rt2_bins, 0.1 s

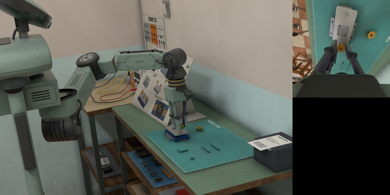R 660 52 71, 0 0 -100, 98 21 0, 24. Camera 111 -1446 638, 26 92 -27, 95 -30 -11

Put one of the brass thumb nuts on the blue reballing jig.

0 127 128 127 128 128 128 211
